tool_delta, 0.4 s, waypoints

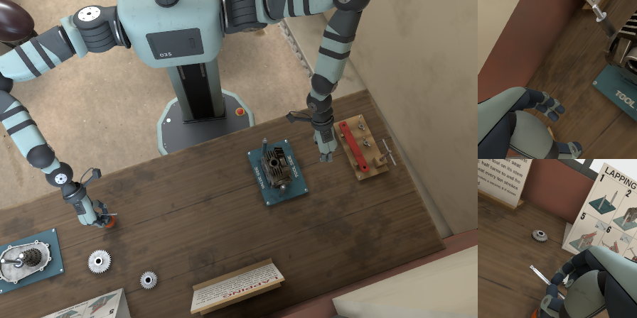R -430 1222 214, 37 93 5, 10 1 -99, 0, tips 15 31 91, 16 44 92, 6 36 57, -8 35 51. L 228 1210 418, 4 100 8, -35 -6 94, 41, tips 13 -13 104, 20 -67 105, 5 -67 105, -8 -33 55. Base. Camera 1335, -2 95 31, 100 2 0

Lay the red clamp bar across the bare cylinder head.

R500500500t500502499i501498499m500500501r500500500 L462498516499502448502t500502500i500499500m500499500r500500501 B500500500
